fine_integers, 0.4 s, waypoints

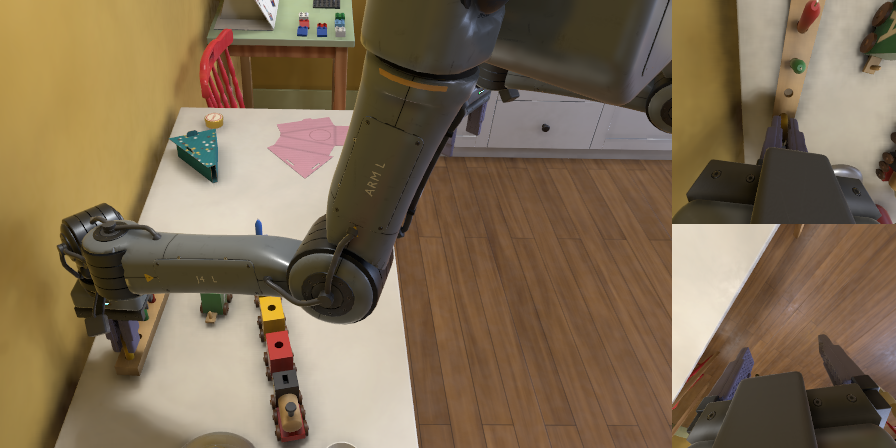R 267 -287 165, 0 0 -100, 0 -100 0, 94. L 421 396 58, 0 0 -100, -80 -60 0, 11. Base. Camera -202 679 800, 48 -60 -64, -77 -64 2
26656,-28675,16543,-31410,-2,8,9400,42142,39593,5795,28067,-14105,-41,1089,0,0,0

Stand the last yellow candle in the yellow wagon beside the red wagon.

26652,-28682,16546,-31409,-3,14,9400,42142,39590,8752,28136,-14007,9,728,-35,41,3
